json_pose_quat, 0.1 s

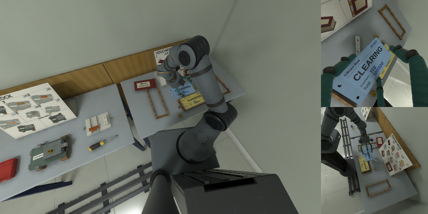R 504 -89 138, 14 -59 -80, 20 -77 60, 116. Base. Camera 5 161 808, 47 -6 -88, -13 -99 0
{"arm": {"position": [0.504, -0.089, 0.138], "rotation": [0.316, 0.940, 0.121, 0.036], "gripper": 0.116}, "base": [0.000, 0.000, 0.000]}

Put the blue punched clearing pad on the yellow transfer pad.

{"arm": {"position": [0.494, -0.137, 0.138], "rotation": [0.317, 0.939, 0.129, 0.038], "gripper": 0.106}}
